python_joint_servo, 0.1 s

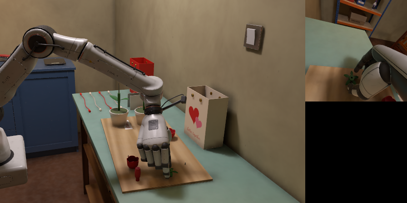R joints 20 34 85 -65 76 107, 635 -363 43, 21 -13 -97, -53 -85 0, 25, tips 22 34 177, 22 98 178, 9 62 105, -14 57 94, -30 56 84. Torso joints 357. Camera 193 -1156 611, 40 85 -33, 91 -42 4
arm.servo_j([0.346, 0.598, 1.482, -1.141, 1.321, 1.860])
arm.gripper.move(0.025)
arm.move_thumb(0.022, 0.034, 0.177)
arm.move_index(0.022, 0.098, 0.178)
arm.move_middle(0.009, 0.062, 0.105)
arm.move_ring(-0.014, 0.057, 0.094)
arm.move_little(-0.030, 0.056, 0.084)
torso.move(0.357)

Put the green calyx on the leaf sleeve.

arm.servo_j([0.345, 0.601, 1.489, -1.143, 1.308, 1.875])
arm.gripper.move(0.019)
arm.move_thumb(0.022, 0.038, 0.177)
arm.move_index(0.022, 0.092, 0.178)
arm.move_middle(0.009, 0.063, 0.104)
arm.move_ring(-0.014, 0.057, 0.093)
arm.move_little(-0.029, 0.056, 0.085)
